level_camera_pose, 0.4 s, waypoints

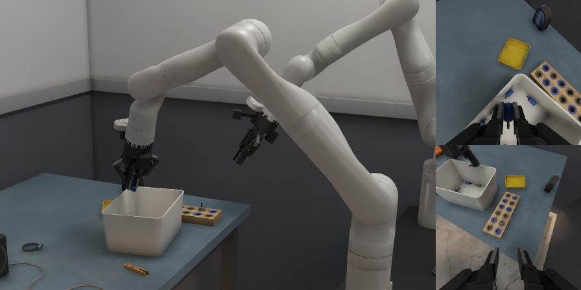R 72 498 1753, -55 84 -3, -8 -2 100, 31. L -227 527 1603, -20 92 34, 86 -1 52, 14. Camera 680, 0 26 97, 100 -1 0
R518625688445584497492498600031 L443632651480592534586499552014

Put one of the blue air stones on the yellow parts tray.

L433633673475590535589507546009
